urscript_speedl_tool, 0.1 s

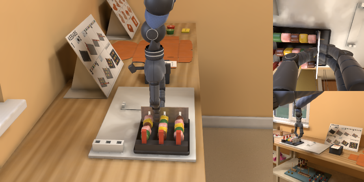R 46 556 1135, 2 100 5, 13 -6 99, 0, tips 0 -12 176, 15 9 177, -15 9 178. Base. Camera 651, -2 40 92, 100 4 0

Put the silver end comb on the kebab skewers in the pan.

speedl(in_tool([0.009, 0.001, 0.022, 0.00, 0.00, 0.00]), a=5)
rq_move(255)
set_thumb([0.000, 0.000, 0.000])
set_index([0.000, 0.000, 0.000])
set_middle([0.000, 0.000, 0.000])
set_base([0.000, 0.000, 0.00])
